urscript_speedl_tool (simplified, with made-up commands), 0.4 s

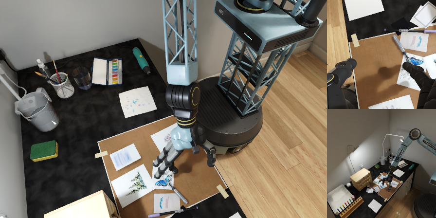R 99 748 289, 15 88 -45, -98 8 -17, 107, tips 0 -70 176, 30 125 157, 0 60 178, -30 125 157. Camera 835, 0 81 58, 100 0 0

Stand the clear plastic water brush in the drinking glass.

speedl(in_tool([0.085, 0.037, 0.068, -0.03, -0.44, -0.49]), a=5)
rq_move(126)
set_thumb([0.000, 0.024, -0.001])
set_index([0.000, 0.000, 0.000])
set_middle([0.000, -0.035, -0.018])
set_ring([0.000, 0.000, 0.000])
